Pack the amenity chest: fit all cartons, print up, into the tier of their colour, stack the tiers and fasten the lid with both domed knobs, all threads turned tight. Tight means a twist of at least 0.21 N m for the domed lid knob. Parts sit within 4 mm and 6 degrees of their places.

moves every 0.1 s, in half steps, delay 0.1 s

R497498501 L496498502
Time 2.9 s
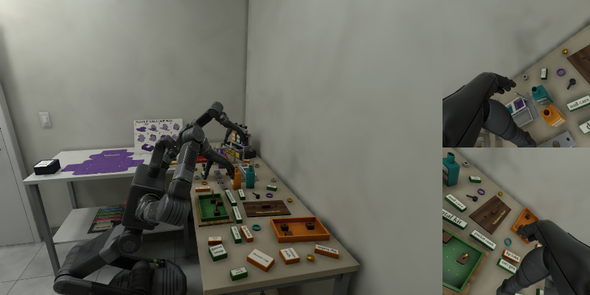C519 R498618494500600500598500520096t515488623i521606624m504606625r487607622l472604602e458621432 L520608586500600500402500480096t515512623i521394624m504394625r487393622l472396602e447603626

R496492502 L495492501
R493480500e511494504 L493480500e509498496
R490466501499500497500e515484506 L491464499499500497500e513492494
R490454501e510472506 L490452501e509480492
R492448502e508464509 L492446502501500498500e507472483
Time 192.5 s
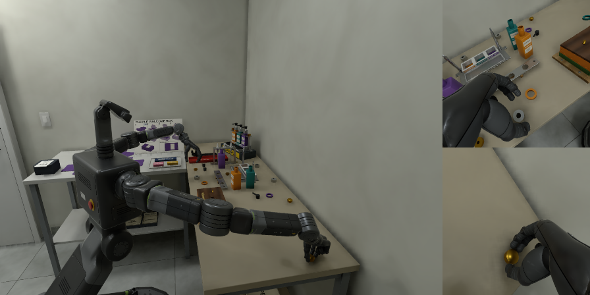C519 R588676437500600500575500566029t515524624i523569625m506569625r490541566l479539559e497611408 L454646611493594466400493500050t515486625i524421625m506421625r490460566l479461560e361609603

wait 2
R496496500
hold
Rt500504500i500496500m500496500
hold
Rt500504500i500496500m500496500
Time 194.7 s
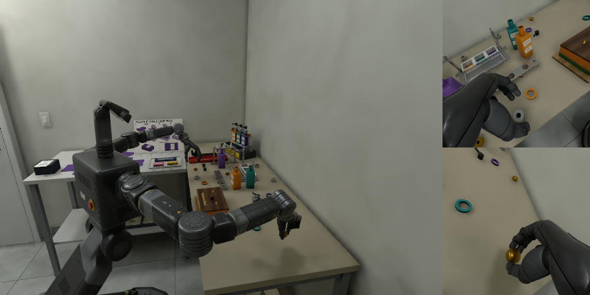C519 R561657448501600500551500586021t515529624i524565625m506564625r490542558l478541553e484612389 L454646611493594466400493500050t515486625i524421625m506421625r490460566l479461560e361609603

R401476563499470502500e482512487
R402482568499468502500e491510492
R405488572502468501500
R407496576501468503500
R410498579501470503500
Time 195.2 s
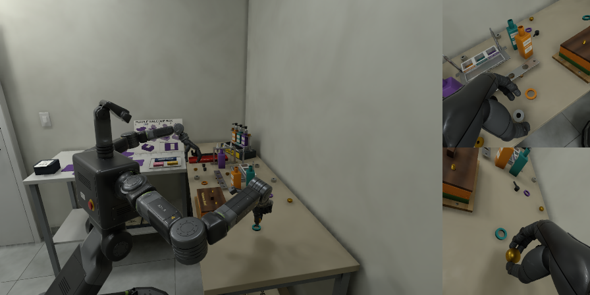C519 R537653464501600500527500596021t515529624i524565625m507563625r490542558l478541553e480614385 L454646611493594466400493500050t515486625i524421625m506421625r490460566l479461560e361609603

R414498584502470501500
R417498586500470500500
R423496589500470500500
R427496589500470500500
R431496594502470501500
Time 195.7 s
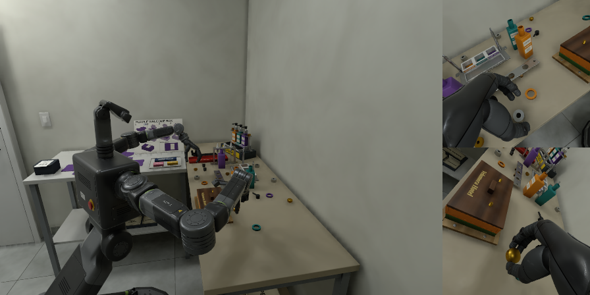C519 R517653485500600499502501600021t515529624i524565625m507563625r490542558l478541553e485611391 L454646611493594466400493500050t515486625i524421625m506421625r490460566l479461560e361609603

R436498597502470501500e552472570
R440498599502470501500e551466579 Le500496500
R446498589500474500500
R456496572500480500500
R468494546502486501500
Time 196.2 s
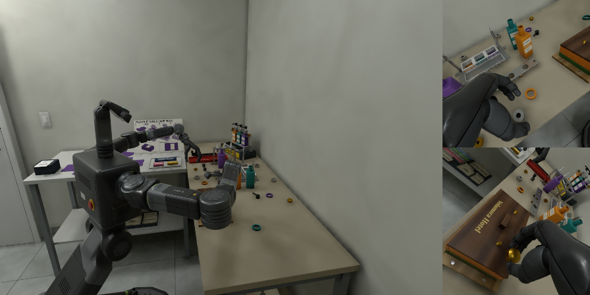C519 R503653507500600499479501598021t515529624i524565625m507563625r490542558l478541553e497604408 L454646611493594466400493500050t515486625i524421625m506421625r490460566l479461560e361608603

R483496520
hold
hold
hold
hold
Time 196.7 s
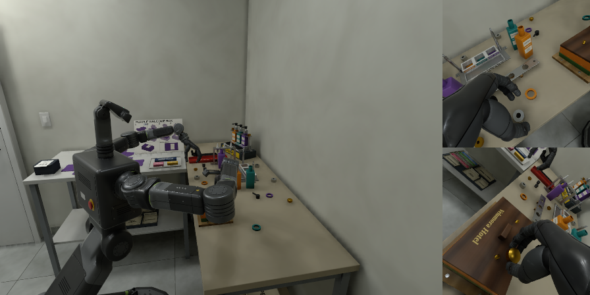C519 R500653513500600500473500596021t515529624i524565625m507563625r490542558l478541553e500603414 L454645611493594466400493500050t515486625i524421625m506421625r490460566l479461560e361608603

hold
R500498500t502506498i499496499r500500499
hold
hold
hold
R489500496
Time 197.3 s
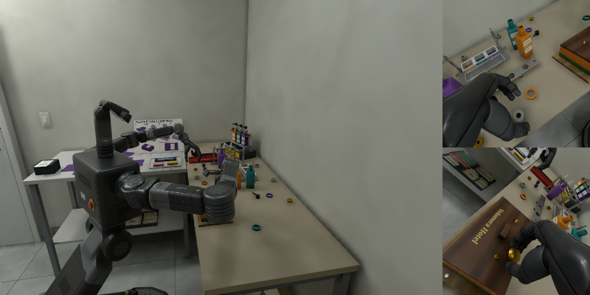C519 R500653513499600500473500596020t516529624i524565625m507563625r490542558l478541552e500603414 L454646611493594466400493500050t515486625i524421625m506421625r490460566l479461560e361608603

R480502491
R478506487
R479510488
R486510492
R492508498
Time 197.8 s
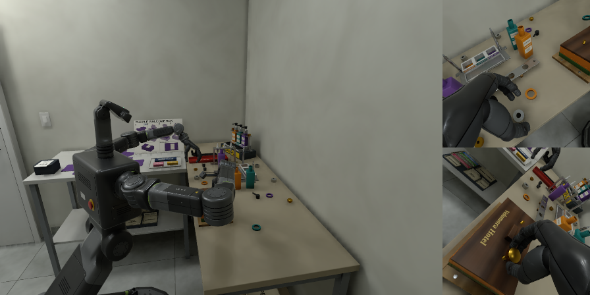C519 R496655511500600500473500596020t516529624i524565625m507563625r490542557l478541552e499604411 L454646611493594466400493500050t515486625i524421625m506421625r490460566l479461560e361608603

R497506501
R497504501
R498504499
R498504499
R498506499
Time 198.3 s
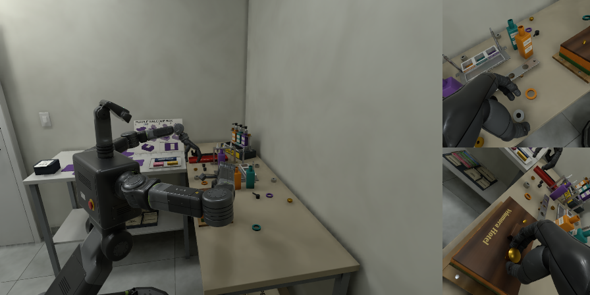C519 R496657511500600500473500596020t516529624i524565625m507563625r490542557l478541552e499604411 L454646611493594466400493500050t515486625i524421625m506421625r490460566l479461560e361608603

R497504501
R497502501t500506499
hold
hold
hold
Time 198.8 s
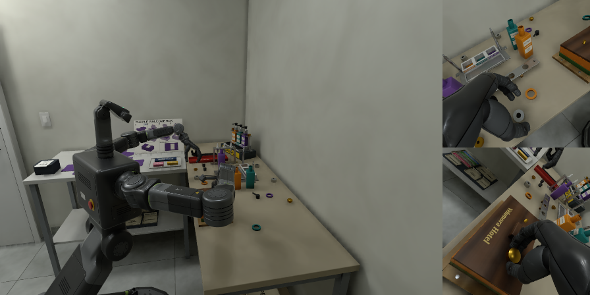C519 R496658511500600500473500596021t515529624i524565625m507563625r490542557l478541552e499605411 L454646611493594466400493500050t515486625i524421625m506421625r490460566l479461560e361608603

R498502499t501510498i499494499m500496499l500501499
R498506499500504500500r500501499
R497506498498532499500t501511497i499493498m500496498
R497500498499564497500
R497500498501582498500r500500499
R497500498500584500500l500500499e500494500
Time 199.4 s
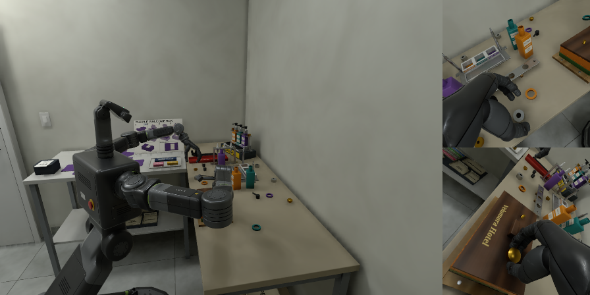C519 R496659511500600499493501600019t514530624i524565625m507563624r490543557l478542552e498605409 L454646611493594466400493500050t515486625i524421625m506421625r490460566l479461560e361608603

R497500498500586500500
R496500500500590500500
R496500500501596498500
R495500501500602500500
R496498502500608500500e535478611
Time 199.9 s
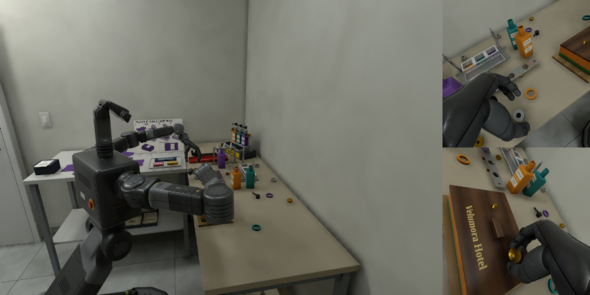C519 R496659510500600500563500577019t513530624i524565625m507563624r490543556l478542551e500603415 L454646611493594466400493500050t515486625i524421625m506421625r490460566l479461560e361608603

R496500502500614500500t504510498m499495499
R496500502500616500500e520476637
R495500501498618499500e508462634 Le500502500
R494500503497616501500t505512497i498494499e491436627
R495500504497616501500e476420616
